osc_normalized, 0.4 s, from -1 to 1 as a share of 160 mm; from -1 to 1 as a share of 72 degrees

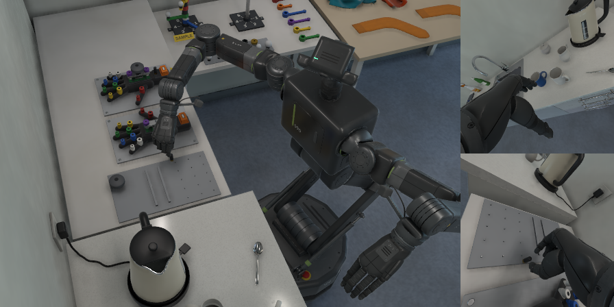R 463 -274 914, 3 2 -100, 69 72 4, 11, tips 15 28 124, 15 66 125, 6 43 74, -10 40 65, -21 39 59. L 352 503 1199, 0 0 -100, -100 0 0, 96, tips 15 12 123, 21 -106 124, 4 -106 125, -13 -107 122, -28 -104 102. Base. Camera 914 705 2250, -37 -50 -78, -83 55 4

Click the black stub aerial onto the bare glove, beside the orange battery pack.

[-0.003, 0.006, -0.030, -0.001, 0.006, 0.006, 0.76, 0.000, 0.000, 0.000, 0.000, 0.000, 0.000, 0.000, 0.000, 0.000, 0.000, 0.000, 0.000, 0.000, 0.000, 0.000, 0.000, 0.000, 0.000, 0.000, 0.000, 0.000, -1.00, 0.000, 0.000, 0.000, 0.000, 0.000, 0.000, 0.000, 0.000, 0.000, 0.000, 0.000, 0.000, 0.000, 0.000, 0.000, 0.000, 0.000, 0.000]
